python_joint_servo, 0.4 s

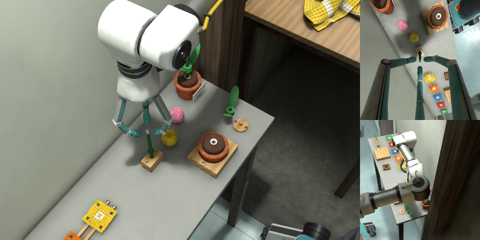R joints 105 20 -93 105 99 -88 -34, 553 51 159, 0 0 -100, -50 87 0, 24, tips 0 -18 200, 16 9 199, -16 9 200. Torso joints 287. Camera 245 424 911, 28 -47 -84, -88 -48 -3
arm.servo_j([1.836, 0.344, -1.616, 1.841, 1.725, -1.537, -0.600])
arm.gripper.move(0.024)
arm.move_thumb(0.000, -0.018, 0.200)
arm.move_index(0.016, 0.009, 0.199)
arm.move_middle(-0.016, 0.009, 0.200)
torso.move(0.287)

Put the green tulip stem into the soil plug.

arm.servo_j([1.787, 0.343, -1.669, 1.851, 1.663, -1.481, -0.591])
arm.gripper.move(0.006)
arm.move_thumb(0.000, -0.012, 0.198)
arm.move_index(0.009, 0.005, 0.197)
arm.move_middle(-0.009, 0.005, 0.197)
torso.move(0.289)
